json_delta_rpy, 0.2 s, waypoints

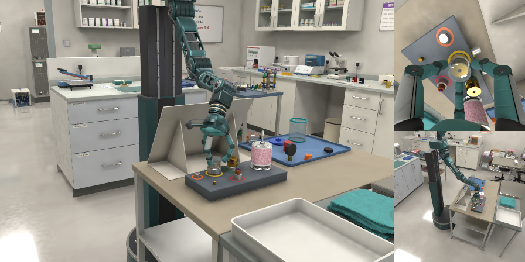R 605 -198 96, -1 0 -100, -48 88 1, 53, tips 0 -35 152, 30 17 152, -30 17 152. Base. Camera 1516 -916 508, -79 56 -26, 57 82 1

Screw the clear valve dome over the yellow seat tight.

{"arm": {"position": {"x": 0.0, "y": -0.1, "z": -0.1}, "rotation": {"roll": 0.0, "pitch": 0.0, "yaw": 19.5}, "grip": 0.37, "thumb": {"thumb_x": 0.0, "thumb_y": 0.4, "thumb_z": -0.1}, "index": {"index_x": 1.0, "index_y": 0.0, "index_z": 0.0}, "middle": {"middle_x": -0.6, "middle_y": 0.8, "middle_z": 0.0}}}
